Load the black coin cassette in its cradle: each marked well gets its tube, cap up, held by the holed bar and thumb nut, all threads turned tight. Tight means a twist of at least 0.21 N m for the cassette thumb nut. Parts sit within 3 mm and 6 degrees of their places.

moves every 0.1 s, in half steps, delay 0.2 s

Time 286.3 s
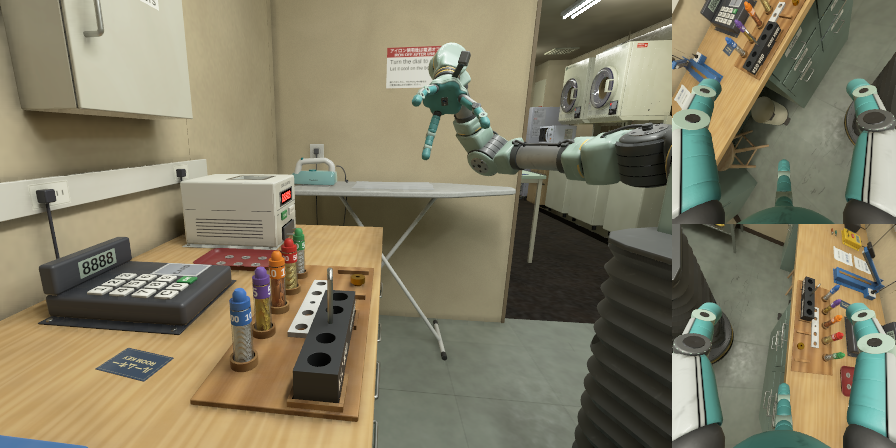C514 R555495442477564427408509538142t500418647i571541647m429541647e608512503 L584510311443568546567505574142t500582647i571459647m429459647e631515232

R503498500 L503498500
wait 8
R503496497t500501500i499500500m501500500
Rt500509500i492496500m508496500
R503494497t500512500i490494500m510494500
R503494497t500511500i491494500m509494500
Rt500508499i491495499m509495499
Rt500506500i491495500m509495500
Rt500505500i491495500m509495500
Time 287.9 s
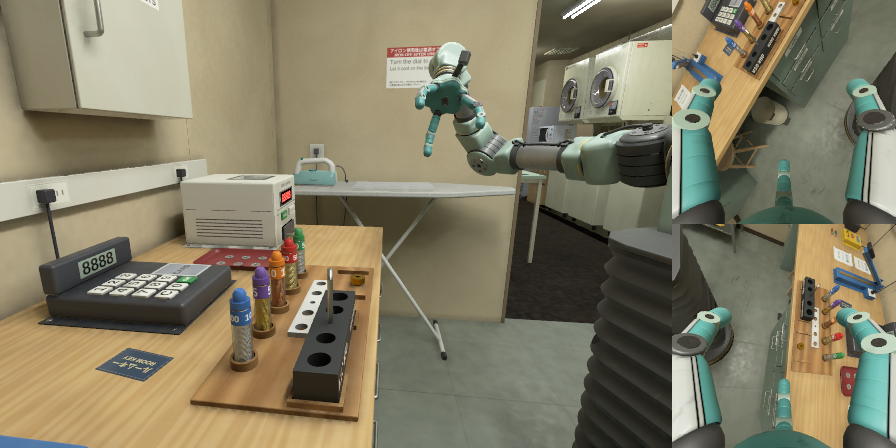C514 R555494442477564427408509538124t500430647i561535647m439535647e608512503 L584510311443568546567505574142t500582647i571459647m429459647e631515232

Rt500506500i490494500m510494500
Rt500507500i490494500m510494500
Rt500508500i490494500m510494500
Rt500508500i490494498m510494498
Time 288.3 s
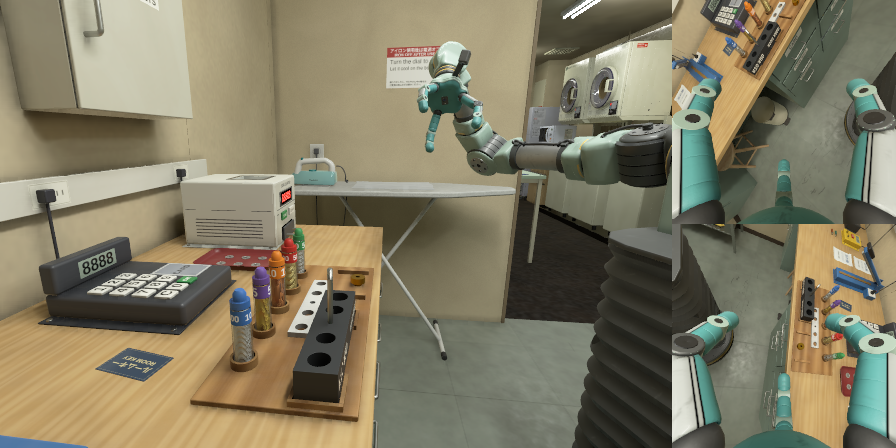C514 R555494442477564427408509538103t500437647i550529647m450529647e607511503 L584510311443568546567505574142t500582647i571459647m429459647e631515232

R504496499t500508500i490494494m510494494
R506496497t500508500i490494490m510494490
Rt500508500i489494488m511494488
R504496499t500512494i490494492m510494492
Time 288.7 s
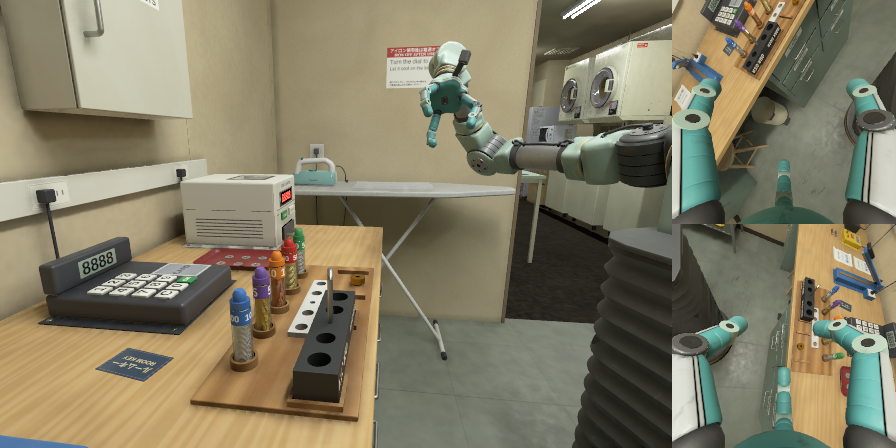C514 R555494442477564427408509538076t500447647i537521645m463521645e607511503 L584510311443568546567505574142t500582647i571459647m429459647e631515232

Rt500512490i492495496m508495496
Rt500512488i498499499m502499499
Rt500511491i497499499m503499499
Rt500509495 B501500501
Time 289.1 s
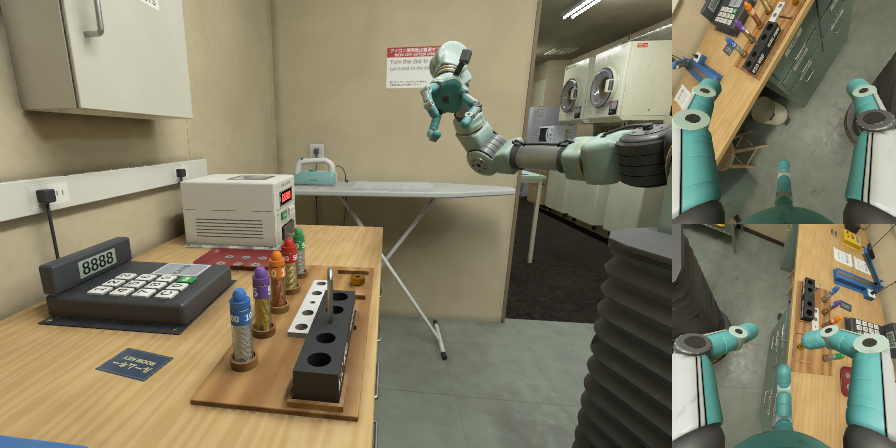C514 R555494441477564427408509538048t500461641i525514633m475514633e608511503 L584510311443568546567505574142t500582647i571459647m429459647e631515232

Rt500505499i499499499m501499499 B507501507
Rt500498502i493495496m507495496 B518503518
Rt500494502i500499500m500499500 B531505530
Rt500502499 B542507541
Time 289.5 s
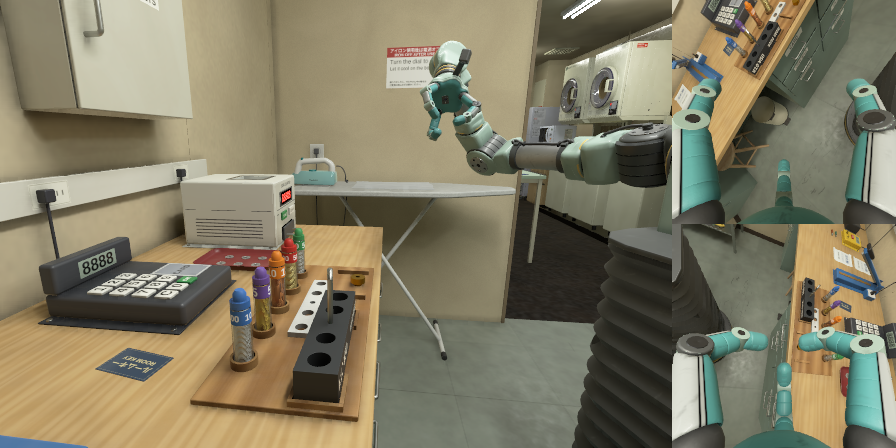C514 R555494441477564427408509537037t500473633i522513633m478513633e606511503 L584510310443568546566505575142t500582647i571459647m429459647e631515232

Rt500505498 B550509548
Ri501501501m499501501 B555510553
B556510554
B553510552
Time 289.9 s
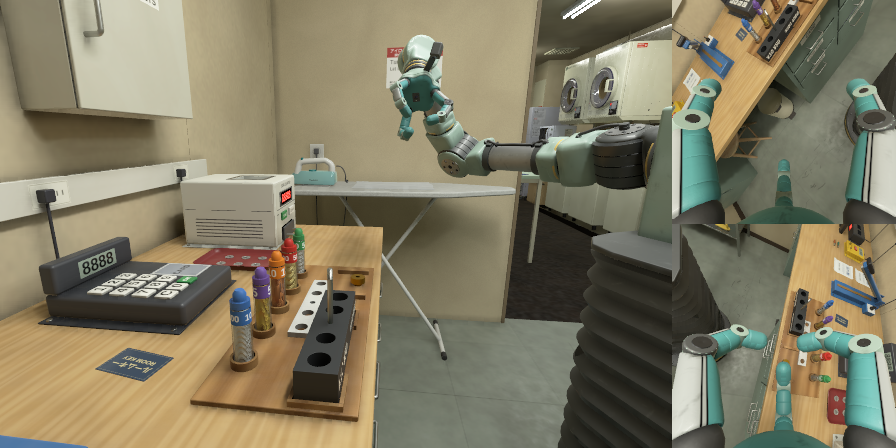C514 R533494424485564425404509528035t500473633i521512632m478512632e578511490 L576510297439568540558505581142t500582647i571459647m429459647e632516223

L508496500 B546509546
B538507538
B527505527
B514502514
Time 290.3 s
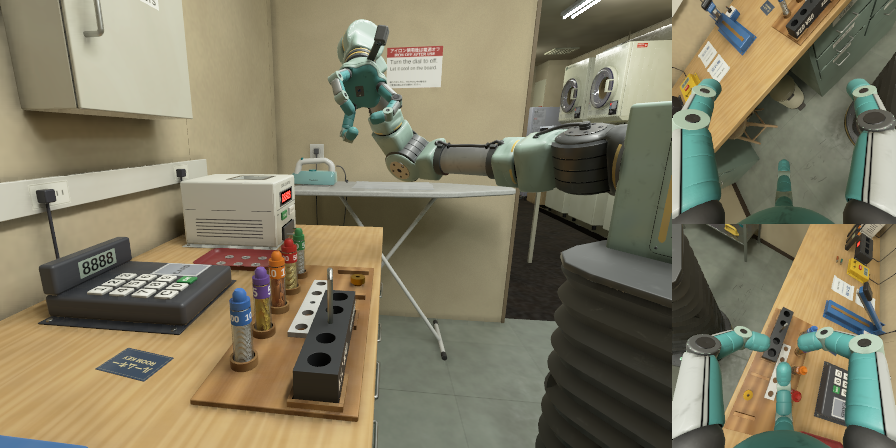C514 R507494395496565424401509514034t500475633i522512633m478512633e543511468 L567510275434568531546504589142t500582647i571459647m429459647e633515211

hold
hold
hold
hold
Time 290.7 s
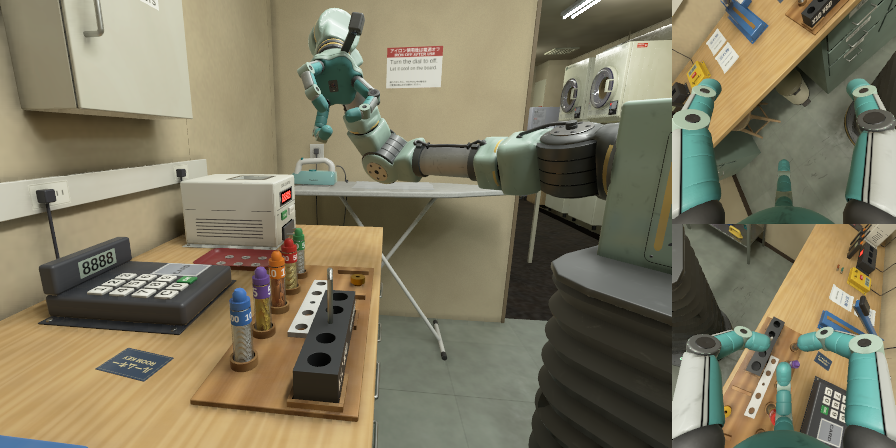C514 R499494384500565424401509509034t500475633i522512633m478512633e531511460 L565510268432568528542504591142t500582647i571459647m429459647e634515207

hold
hold
hold
hold
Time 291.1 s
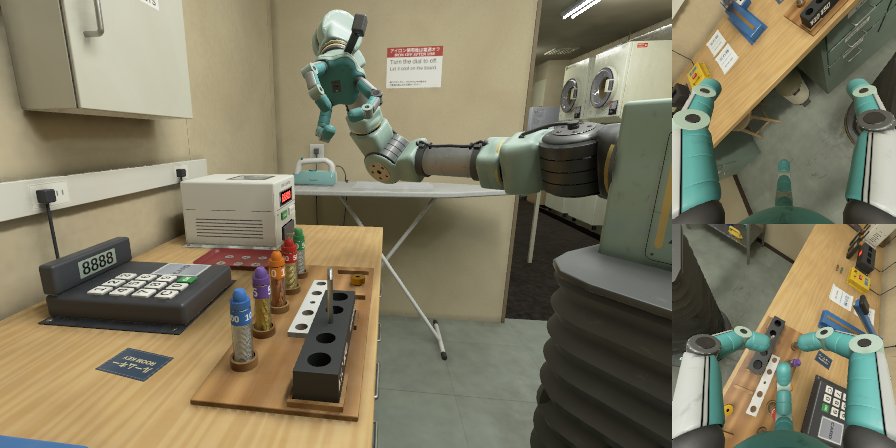C514 R500494385499564423401509509034t500475633i522512633m478512633e531511460 L565510269432568528542505591142t500582647i571459647m429459647e634515208

hold
hold
hold
R498504507504506499500
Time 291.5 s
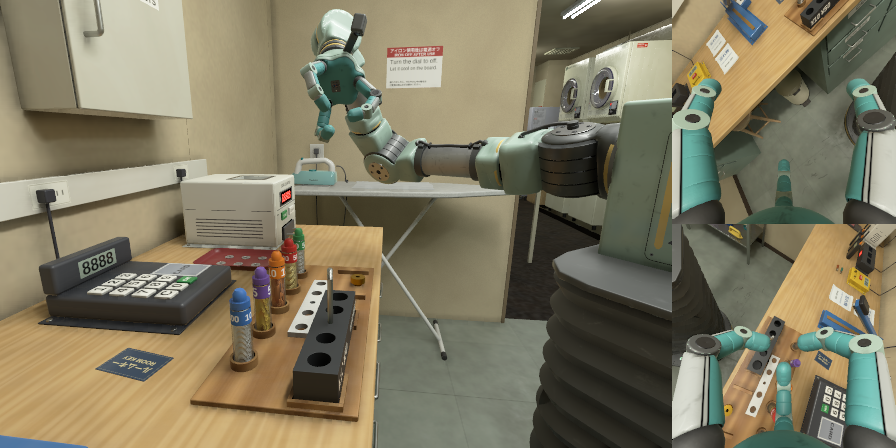C514 R500494385499564423401509509034t500475633i522512633m478512633e531511460 L566510269432568528542505591142t500582647i571459647m429459647e634515208

R498512518508512500500
R493526534517522501500
R488538546524528500500
R485544555527534497500
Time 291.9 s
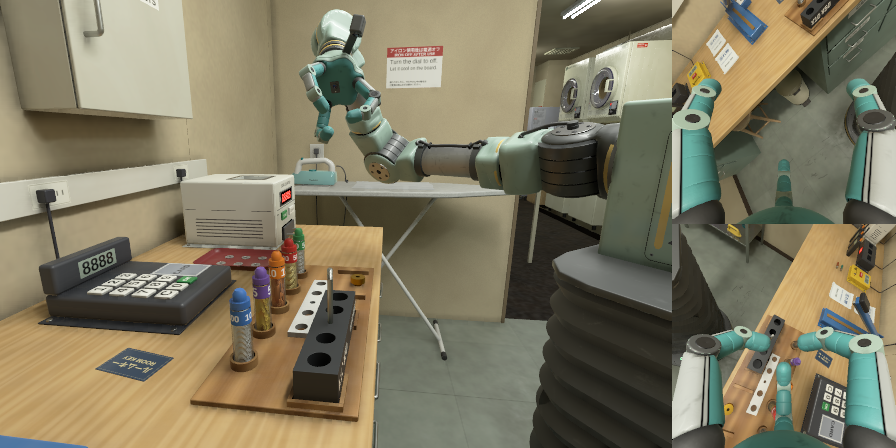C514 R499495386498566425401509511034t500475633i522512633m478512633e532511460 L565510268432568528542505591142t500582647i571459647m429459647e634515208

R482548557530538494500
R482548557531540493500
R482550557530538491500
R482550557529538490500
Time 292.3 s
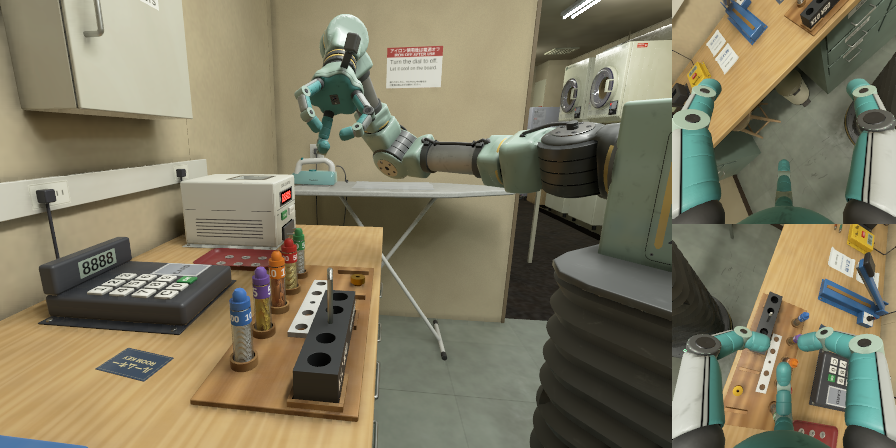C514 R496501394487575435404508529034t500475633i522512633m478512633e538509466 L566510269432568528542505591142t500582647i571459647m429459647e634515208

R480550559529538490500
R480550559529538487500
R480550559528538486500
R479550557526538484500
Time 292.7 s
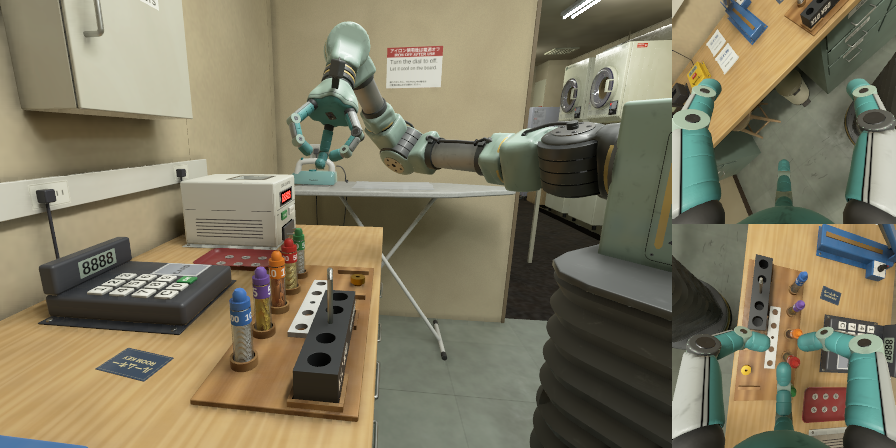C514 R493510404479585452413506549034t500475633i522512633m478512633e542507469 L565510268432568528542505591142t500582647i571459647m429459647e634515208

R479550557525538483500
R479550557526540481500
R479550557525540480500
R479550557524538478500
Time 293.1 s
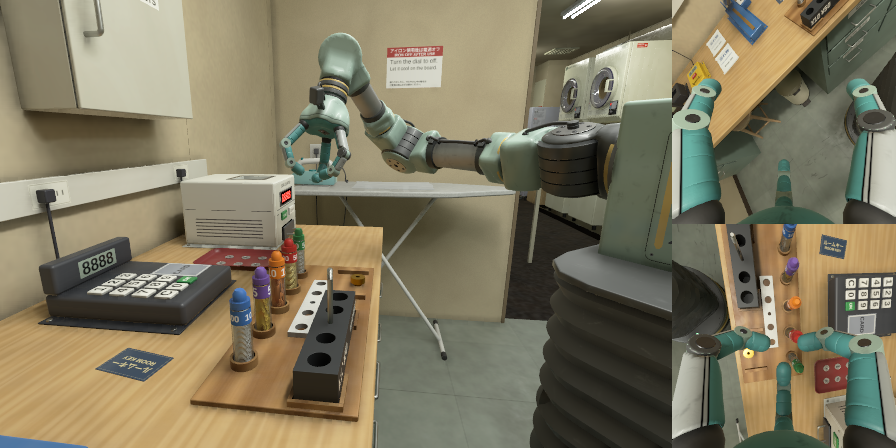C514 R489519414478593469426505567034t500475633i522512633m478512633e543507469 L565510268432568528542505591142t500582647i571459647m429459647e634515208

R479550557521538478500
R479548554521538478500
R481548553519538477500e484496488 Le499502499
R481548547518538475500e482496484
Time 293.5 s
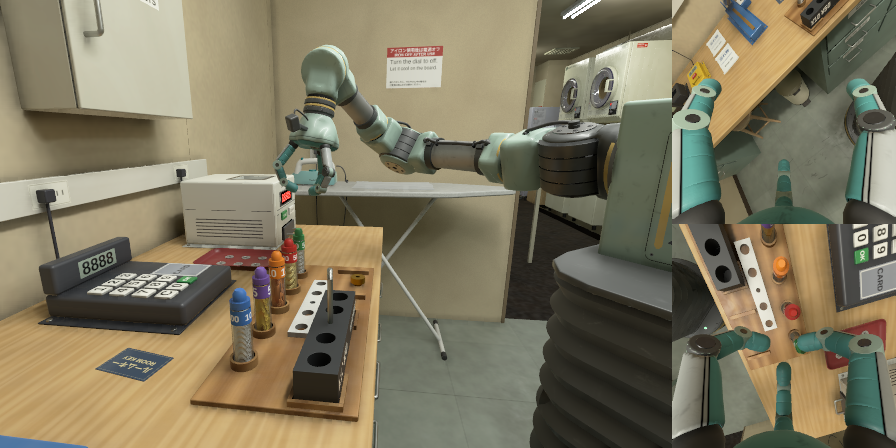C514 R485527423485598486442503581034t500475633i522512633m478512633e541507468 L565510268432568528542505591142t500582647i571459647m429459647e634515208

R484548545515534478500e484496485
R484554542511524485500e493502493
R485560540506514492500e506506503
R491552532e510506508
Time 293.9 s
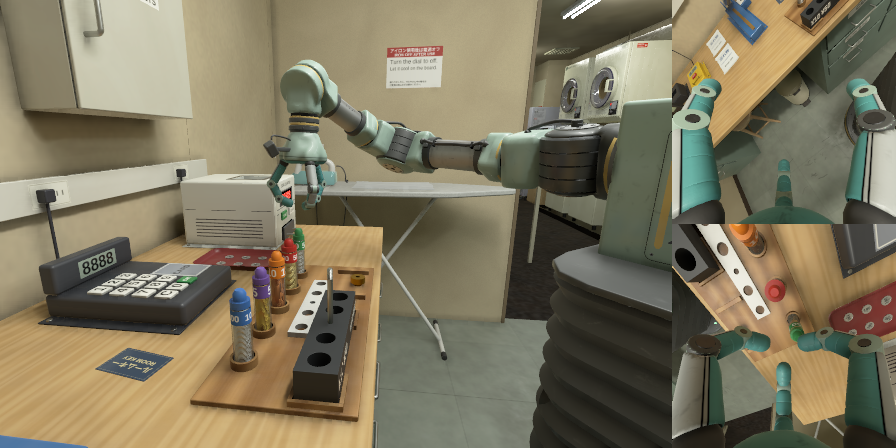C514 R482535431496600497460501592034t500475633i522512633m478512633e538507466 L565510268432568528542505591142t500582647i571459647m429459647e634515208

R495538521e508504506
hold
hold
R503500500
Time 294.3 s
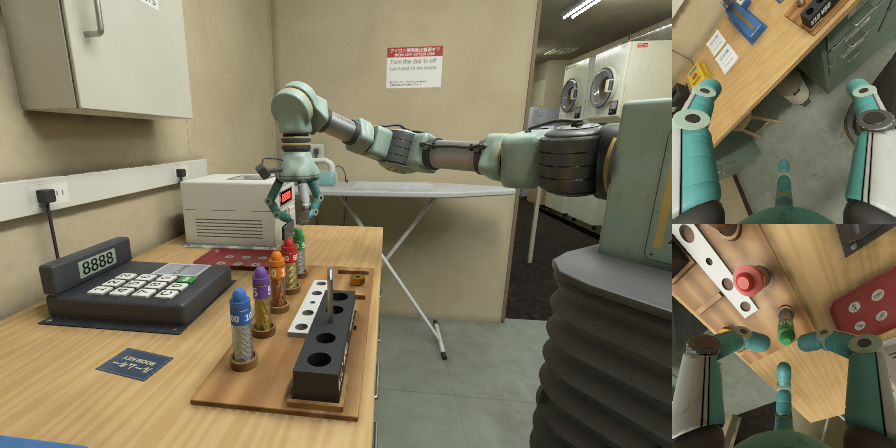C514 R480544437500600500466500594034t500475633i522512633m478512633e540508467 L565510269432568528542505591142t500582647i571459647m429459647e634515208

hold
hold
hold
R503508500
R503520500
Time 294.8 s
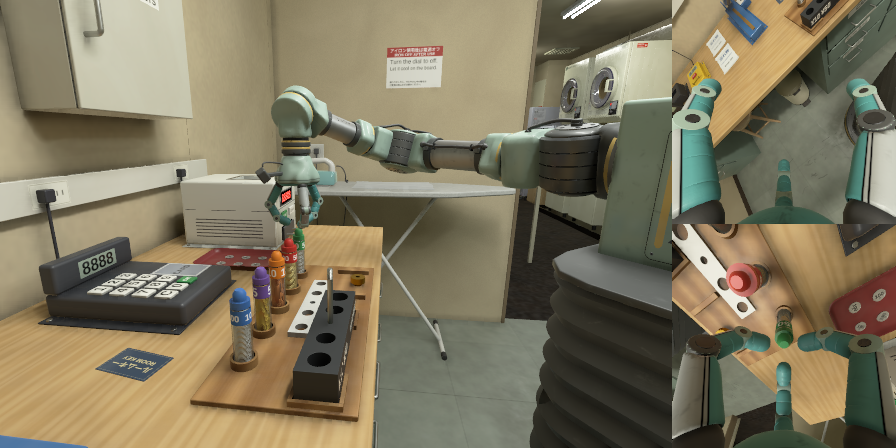C514 R480546438500600500466500594034t500475633i522512633m478512633e540508467 L565510268432568528542505591142t500582647i571459647m429459647e634515208

R503538500
R503550500t500504500i496498500m504498500
R501546499t500505500
R503534497i495497500m505497500
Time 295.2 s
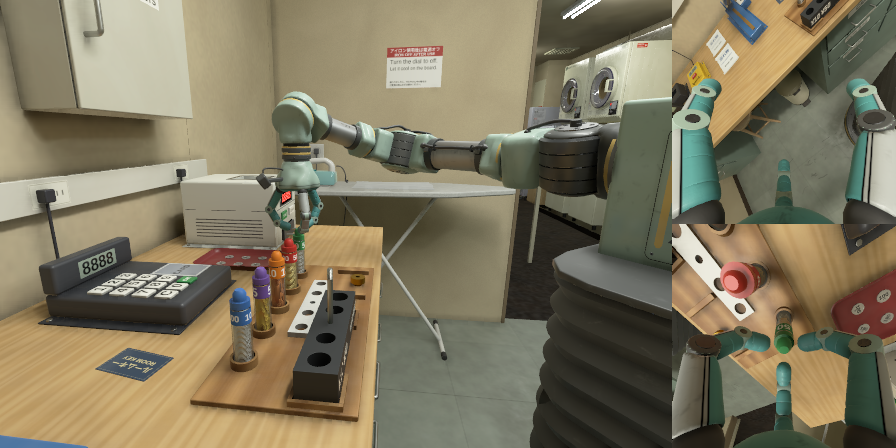C514 R480549438500600500466500594034t500475633i522512633m478512633e541508468 L565510268432568528542505591142t500582647i571459647m429459647e634515208

Rt500503500i495497500m505497500
Rt500503500i495497500m505497500
R503498500t500503500i500500499m501500500
Rt500501499i497498498m503498498
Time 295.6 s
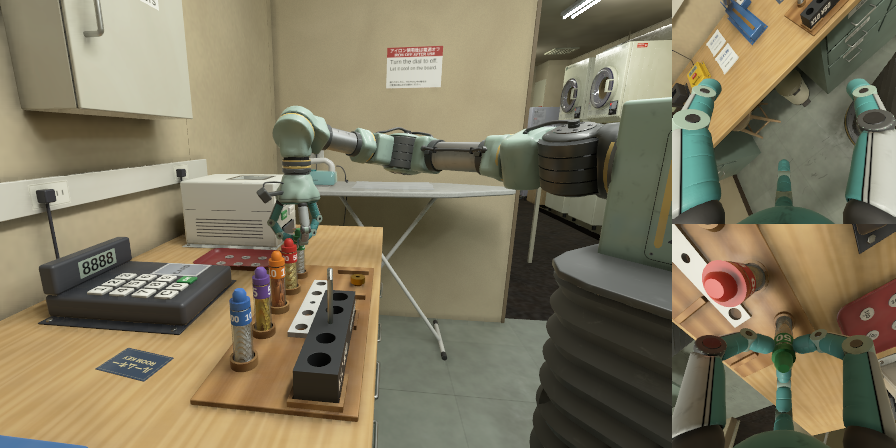C514 R480555438500600500466500594023t500480633i516509633m484509633e542509469 L565510269432568528542505591142t500582647i571459647m429459647e634515208

Rt500504496i491495494m508495494
R503496500t500508494i486492490m513492490
R503484500
R504464499
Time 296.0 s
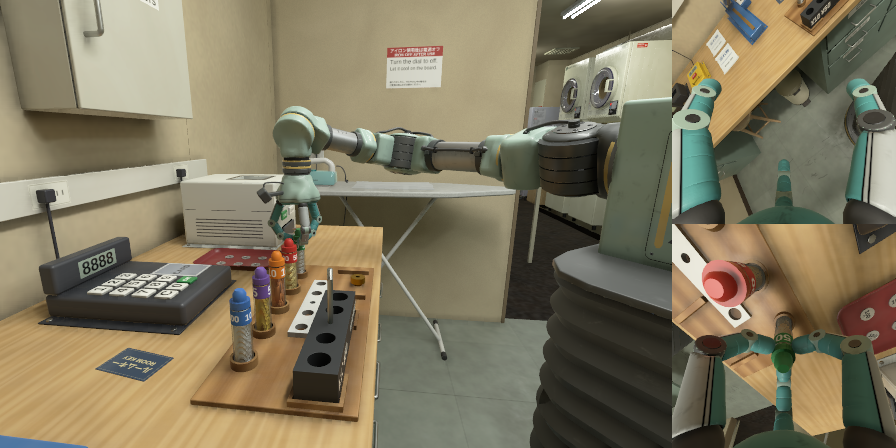C514 R480555438500600500466500594020t500481632i515509632m485508632e542509469 L565510268432568528542505591142t500582647i571459647m429459647e634515208

R506432492
R515408478
R531410448
R546430417
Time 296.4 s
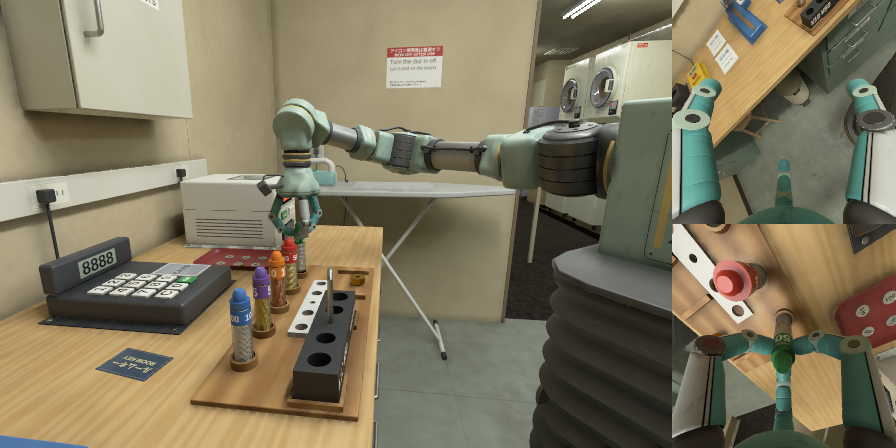C514 R480550437500600500466500594020t500481632i515508632m485508632e541509468 L565510269432568528542505591142t500582647i571459647m429459647e634515208

R550458389e469488475 Le497502500
R545478372e458490463
R529490363e444486448
R514496358e434486436
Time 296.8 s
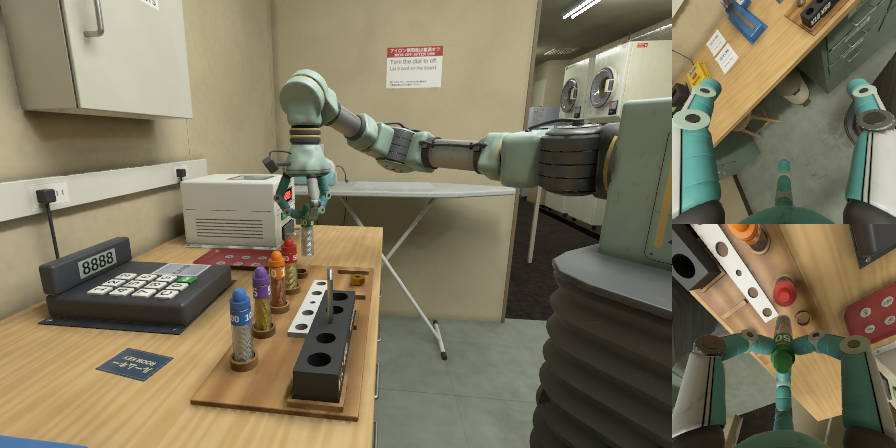C514 R486540425500600500466500594020t500481632i515508632m485508632e538507466 L565510269432568528542505591142t500582647i571459647m429459647e634515208

R499496357499500499500e427486423
R494496357e423482410
R491496357e426482405
R489496358e427486393
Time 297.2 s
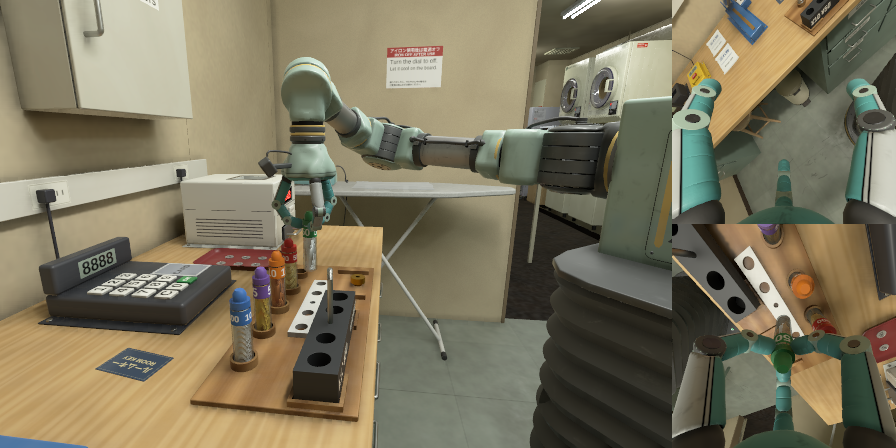C514 R488539403500600500466500594020t500481632i515508632m485508632e529505457 L565510268432568528542505591142t500582647i571459647m429459647e634515208

R491494357
R495496358
R512496362
R533498370e456496399
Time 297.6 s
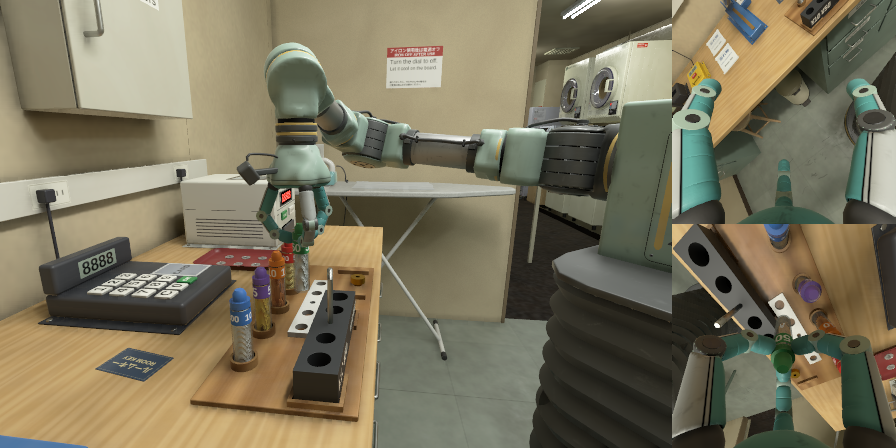C514 R486539380501600500466500594020t500481632i515508632m485508632e518502442 L565510268432568528542505591142t500582647i571459647m429459647e634516208

R556500395e470500422
R569504424
R559512457
R536514480
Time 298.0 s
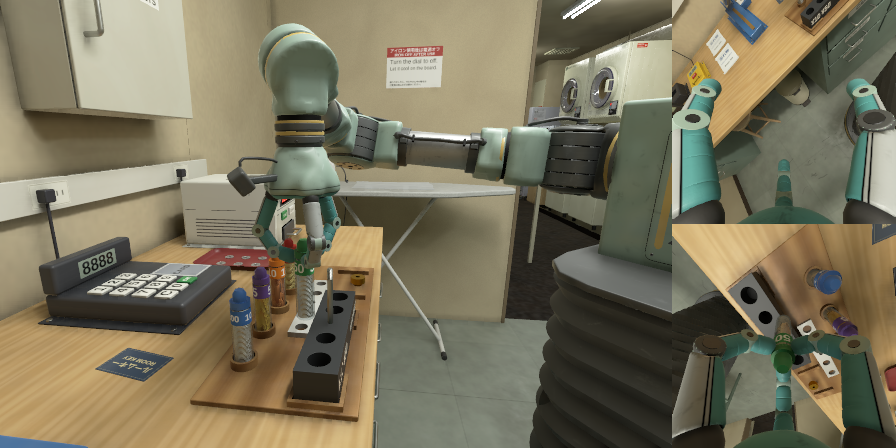C514 R491539360500600500466500594020t500481632i515508632m485508632e510501425 L565510268432568528542505591142t500582647i571459647m429459647e634515208

R514512495
hold
hold
hold
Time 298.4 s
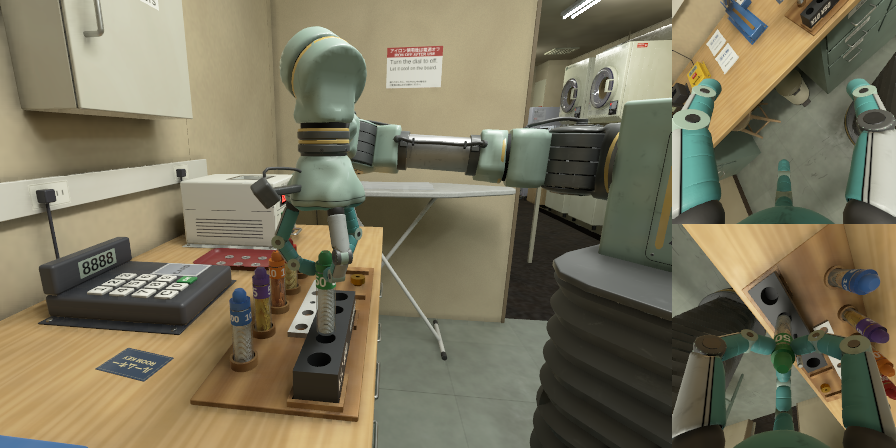C514 R496542356500600500466500594020t500481632i515508632m485508632e509504422 L566510268432568528542505591142t500582647i571459647m429459647e634515208

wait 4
R500496503
hold
hold
hold
R503502503
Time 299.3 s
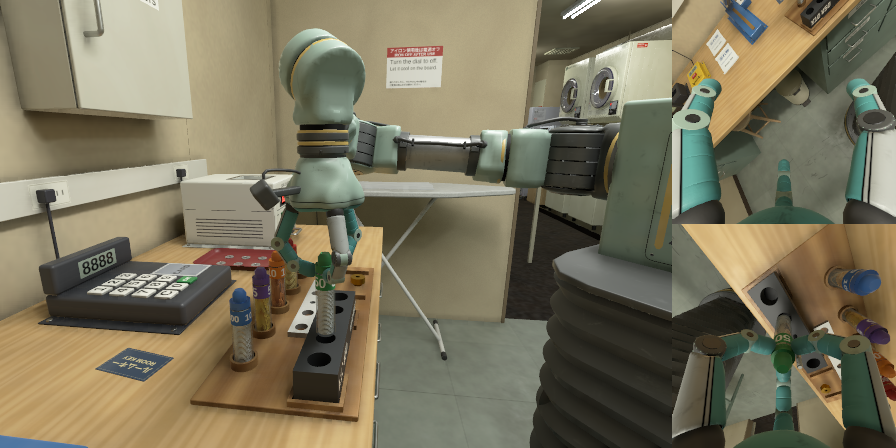C514 R496542356500600500466500594020t500481632i515508632m485508632e509504422 L565510268432568528542505591142t500582647i571459647m429459647e634515208

R503506506
R503512506
R501516504
R501526501
R503534500
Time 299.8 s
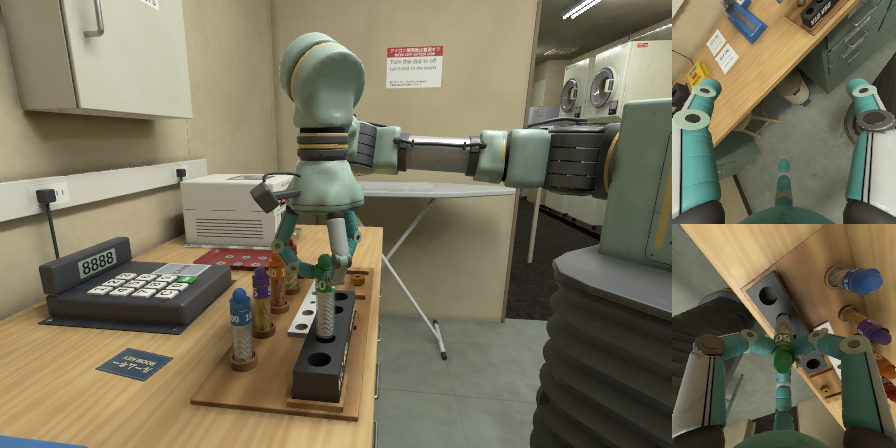C514 R496543357500600500466500594020t500481632i515508632m485508632e509505423 L565510268432568528542505591142t500582647i571459647m429459647e634515208

R503542500
R503544500
R501536501
R501524501
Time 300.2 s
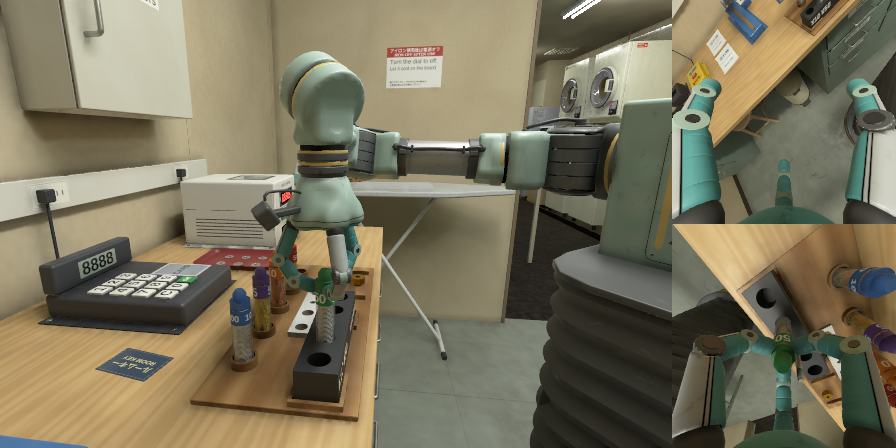C514 R496548357500600500466500594020t500481632i515508632m485508632e509508423 L565510268432568528542505591142t500582647i571459647m429459647e634515208

hold
hold
hold
Rt500506496i491494494m510495494
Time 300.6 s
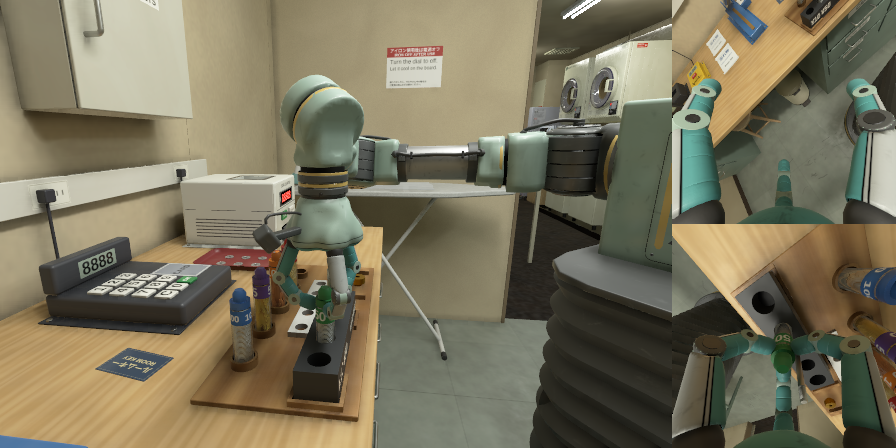C514 R496554357500600500466500594020t500481632i515508632m485508632e509511424 L565510268432568528542505591142t500582647i571459647m429459647e634515208

Rt500502499i497498498m503498498
Rt500499500i501500500m499500500
R501492501t500498500i502501500m498501500
R501482501t500497500i502502500m497502500
R501464501t500496500i503502500m497502500
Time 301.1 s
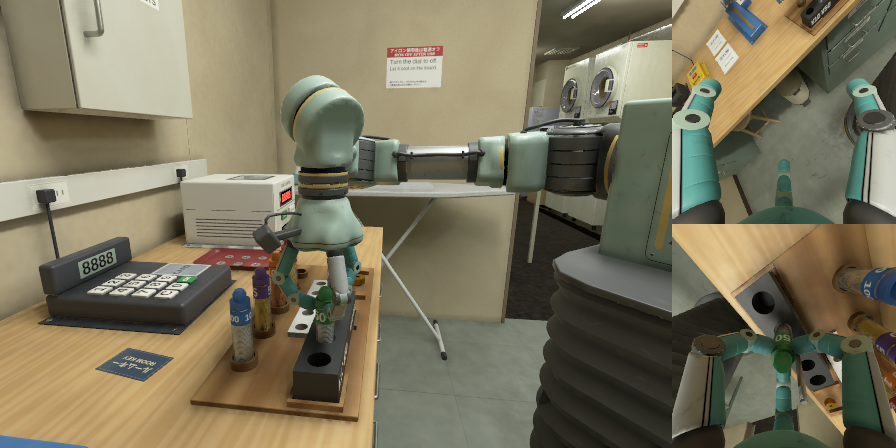C514 R496554357500600500466500594022t500480632i516509632m484509632e509511424 L566510268432568528542505591142t500582647i571459647m429459647e634515208

R497434503t500496500i504503500m496503500
R486410502
R453410505500496500500i503502500m497502500
R416430506500492500500
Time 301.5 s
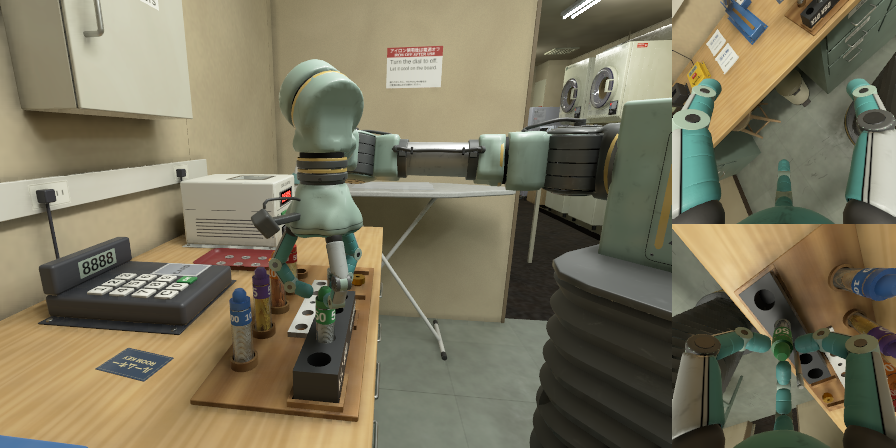C514 R496548357500600500466500594031t500475632i520511632m480511632e509508424 L565510268432568528542505591142t500582647i571459647m429459647e634515208

R385460510500488500500
R371486510500488500500e491478457
R385518510501488501500
R413542509
